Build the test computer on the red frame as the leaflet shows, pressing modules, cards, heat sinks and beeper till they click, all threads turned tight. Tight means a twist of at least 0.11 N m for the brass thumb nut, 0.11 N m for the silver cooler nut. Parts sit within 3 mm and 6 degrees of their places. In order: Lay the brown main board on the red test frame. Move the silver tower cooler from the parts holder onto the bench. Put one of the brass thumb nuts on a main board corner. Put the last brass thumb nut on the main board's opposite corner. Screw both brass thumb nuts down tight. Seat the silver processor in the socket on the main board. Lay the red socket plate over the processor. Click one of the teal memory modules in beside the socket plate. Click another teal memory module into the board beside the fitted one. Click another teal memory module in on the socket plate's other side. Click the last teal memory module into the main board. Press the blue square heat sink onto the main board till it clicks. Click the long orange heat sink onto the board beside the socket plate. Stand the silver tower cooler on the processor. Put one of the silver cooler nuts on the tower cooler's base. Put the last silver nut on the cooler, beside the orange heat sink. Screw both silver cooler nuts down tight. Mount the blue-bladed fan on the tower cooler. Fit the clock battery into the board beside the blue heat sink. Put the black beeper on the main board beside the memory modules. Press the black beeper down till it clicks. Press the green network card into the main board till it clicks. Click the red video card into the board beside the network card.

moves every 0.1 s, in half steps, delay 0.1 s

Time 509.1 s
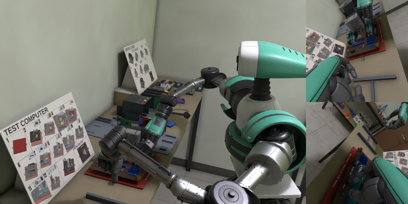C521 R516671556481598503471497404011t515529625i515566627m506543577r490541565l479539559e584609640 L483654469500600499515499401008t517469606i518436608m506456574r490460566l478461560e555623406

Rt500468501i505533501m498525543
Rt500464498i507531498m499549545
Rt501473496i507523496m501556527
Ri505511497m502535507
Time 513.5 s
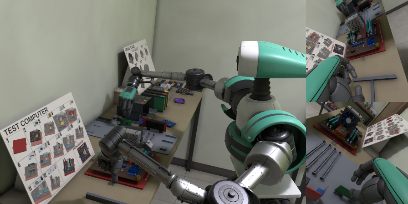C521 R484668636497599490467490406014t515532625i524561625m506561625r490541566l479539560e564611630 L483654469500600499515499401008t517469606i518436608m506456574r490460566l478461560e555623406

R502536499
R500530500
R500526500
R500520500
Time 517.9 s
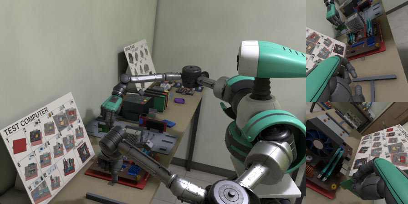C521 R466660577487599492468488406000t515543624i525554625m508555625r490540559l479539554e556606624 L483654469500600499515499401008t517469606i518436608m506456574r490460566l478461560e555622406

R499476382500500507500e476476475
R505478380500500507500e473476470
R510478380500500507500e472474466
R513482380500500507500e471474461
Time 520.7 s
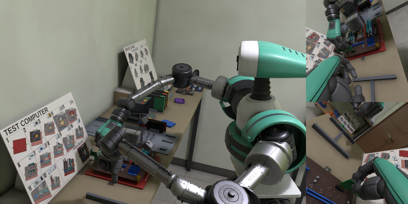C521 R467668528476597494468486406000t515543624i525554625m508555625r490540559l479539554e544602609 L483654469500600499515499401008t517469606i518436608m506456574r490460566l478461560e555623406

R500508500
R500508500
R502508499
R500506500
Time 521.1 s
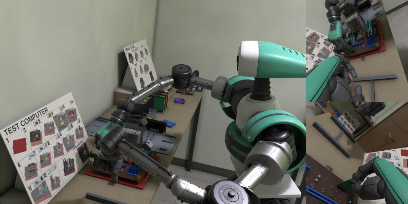C521 R467669528476597494468486406000t515543624i525554625m508555625r490540559l479539554e544603609 L483654469500600499515499401008t517469606i518436608m506456574r490460566l478461560e555623406

hold
hold
hold
hold
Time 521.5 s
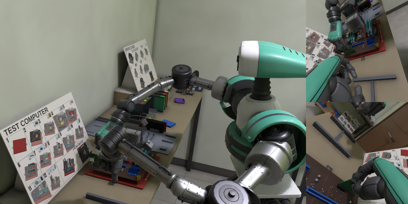C521 R467669528476597494468486406000t515543624i525554625m508555625r490540559l479539554e544603609 L483654469500600499515499401008t517469606i518436608m506456574r490460566l478461560e555623406

R503506501
R503510501
R501514502
R500516500e497498495
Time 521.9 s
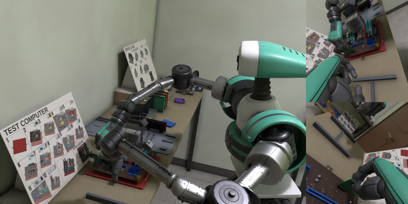C521 R467670528476597494468486406000t515543624i525554625m508555625r490540559l479539554e544603609 L484654469500600499515499401008t517469606i518436608m506456574r490460566l478461560e555623406

R500520500e497498495
Re498502497
hold
R500512500
R500508500
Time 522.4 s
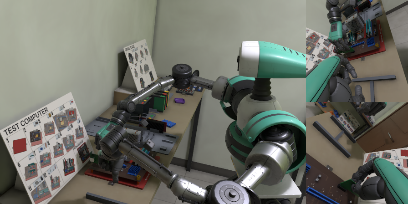C521 R468670528476597493468486406000t515543624i525553625m508554625r490540559l479539554e543602609 L484654469500600499515499401008t517469606i518436608m506456574r490460566l478461560e555623406

R500502500
R500498500
hold
hold
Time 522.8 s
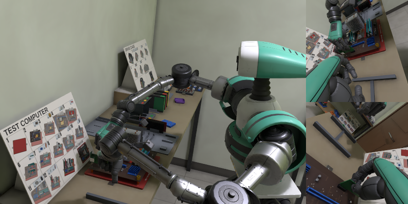C521 R468670528476597494468486406000t515543624i524554625m508555625r490540559l479538554e543602609 L483654469500600499515499401008t517469606i518436608m506456574r490460566l478461560e555623406

Rt502518493i497491496m498490495l500499500
Rt501506498i499497499m499497499l500499500
Rt500499500i500501500m500501500l500501500
Rt500499500l500501500
Rt500499500i500502500m500502500
Rt500498500i500502500m500502500
Rt500493500i500506500m500505500r500500501l501500501
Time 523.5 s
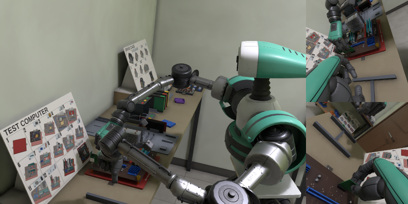C521 R467670528476597494468486406003t515540625i524557625m508558626r490541559l479539554e543602609 L483654469500600499515499401008t517469606i518436608m506456574r490460566l478461560e555623406

Rt500492499i500505500r500499503l501500502
Rt500494500m499503500r500498503
Ri499501500r500499503l500500502
Rr500500502l500500502
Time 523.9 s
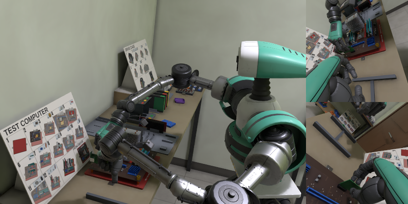C521 R467670528476597494468486406014t515532624i524561625m507561626r490539563l479539557e543602609 L483654469500600499515499401008t517469606i518436608m506456574r490460566l478461560e555623406

Rr500500502
R500498500r500500502l500500502
R500492500
R501484502r500501501
R501474502r500501501l500501501
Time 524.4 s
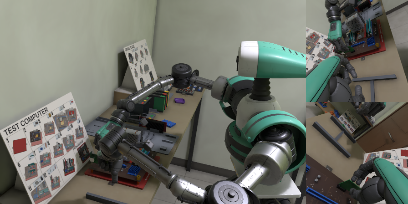C521 R468667528477597494468486406014t515532625i524561625m507561626r490540565l478539559e544601609 L483654469500600499515499401008t517469606i518436608m506456574r490460566l478461560e555623406

R500470500
R502480499
hold
hold
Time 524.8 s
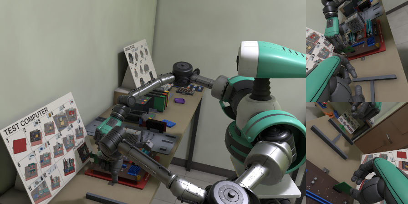C521 R468664528476597494468486406014t515532625i524561625m507561626r490540566l478539559e544600610 L483654469500600499515499401008t517469606i518436608m506456574r490460566l478461560e555623406

hold
R499484506t500495500i500505500m499505500
R499472516t500493500i500507500m499507500
R498474547501500497500
R499488580e527508540
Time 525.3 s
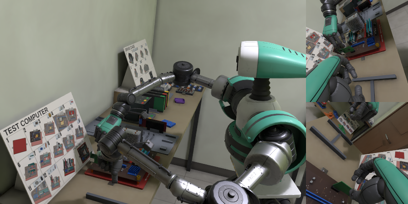C521 R467660532477597494468487406026t515527625i524567625m506568626r490540566l478539559e546599613 L483654469500600499515499401008t517469606i518436608m506456574r490460566l478461560e555623406

R496498604501500494500e537512547
R497500616501500494500e535516544
R499502619500500493500e538516542
R506504619500500493500e539516539
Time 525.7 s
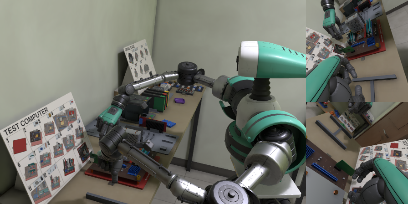C521 R467660557481598494467488406028t515526624i524568625m506568626r490540566l478539559e554602622 L483654469500600499515499401008t517469606i518436608m506456574r490460566l478461560e555623406

R515502618501500494500e540512538
R524506617502500492500e544510536
R530504615e545506534
R536504613500500493500e546504532
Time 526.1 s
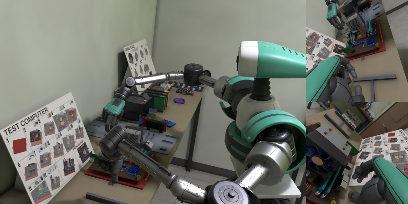C521 R471661579485599494467490406028t515526625i524568625m506568626r490540566l478539559e564605631 L483654469500600499515499401008t517469606i518436608m506456574r490460566l478461560e555623406

R550504606502498492500
R562504601502498492500
R573504596500500493500
R576504591500500493500
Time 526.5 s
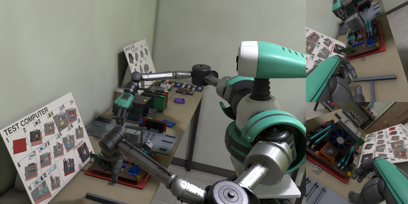C521 R483662602490599494467491406028t515526625i524568625m506568626r490540566l478539559e577606638 L483654469500600499515499401008t517469606i518436608m506456574r490460566l478461560e555623406

R582504585502500492500
R587504578502500492500
R593504572500498493500
R595504568500498493500
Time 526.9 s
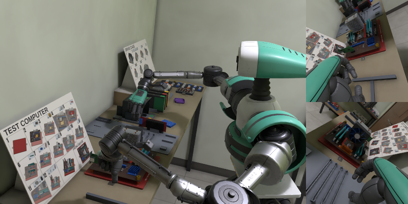C521 R502663620494600495467493406028t515526625i524568625m506568626r490540566l478539559e594608643 L483654469500600499515499401008t517469606i518436608m506456574r490460566l478461560e555623406

R585506561501500494500
R570508549501500494500
R545516530
R523524516
